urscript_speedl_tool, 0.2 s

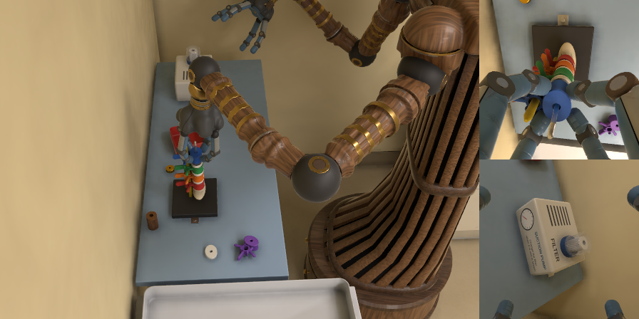R -23 1129 1794, -70 50 -51, -65 -15 74, 195, tips 0 -110 179, 109 0 179, 0 109 179, -109 0 179. L -127 1120 1149, -12 99 -2, 66 9 75, 36, tips 0 25 177, 29 3 179, -2 -30 179, -26 0 177. Base. Camera 1328, 0 71 71, 100 0 0

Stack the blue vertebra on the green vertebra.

speedl(in_tool([0.000, 0.000, 0.000, 0.00, 0.00, 0.00]), a=5) # right
rq_move(0) # right
set_thumb([0.000, 0.000, 0.000]) # right
set_index([0.000, 0.000, 0.000]) # right
set_middle([0.000, 0.000, 0.000]) # right
set_ring([0.000, 0.000, 0.000]) # right
speedl(in_tool([-0.003, 0.008, 0.030, -0.01, -0.01, 0.00]), a=5) # left
rq_move(228) # left
set_thumb([0.000, 0.013, 0.004]) # left
set_index([0.034, 0.011, 0.015]) # left
set_middle([-0.013, -0.033, 0.012]) # left
set_ring([-0.017, 0.000, 0.006]) # left
set_base([0.000, 0.000, 0.00])
